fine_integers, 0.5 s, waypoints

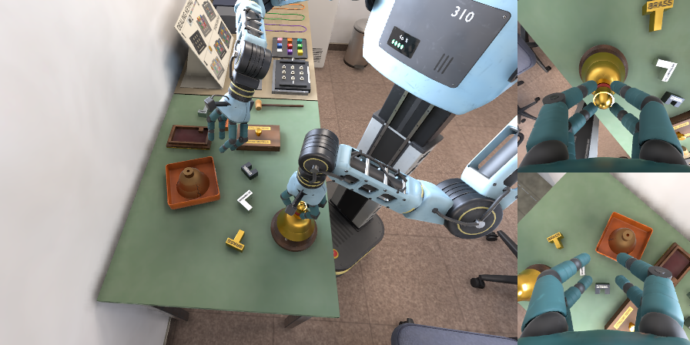R 492 -214 220, 47 3 -88, 6 -100 0, 35, tips 19 -26 131, 19 25 131, -19 25 131, -19 -25 131. L 418 34 152, 0 0 -100, 34 -94 0, 17, tips 18 17 131, 19 -17 131, -19 -17 131, -19 16 131. Base. Camera 690 212 749, -34 -45 -83, -81 59 1
49240,-21415,21976,-30312,-868,-7592,3483,1864,-2571,13123,1857,2532,13132,-1857,2499,13100,-1857,-2511,13074,41846,3444,15181,30898,5450,10,1709,1842,1660,13079,1857,-1669,13083,-1857,-1674,13098,-1857,1649,13080,0,0,0

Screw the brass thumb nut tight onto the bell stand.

49226,-21411,21988,-30312,-868,-7595,3473,1864,-2525,13119,1857,2491,13126,-1857,2499,13094,-1857,-2545,13081,41703,3514,15258,31003,4924,-3,543,1842,986,13082,1857,-1034,13085,-1857,-878,13102,-1857,1016,13081,11,5,3
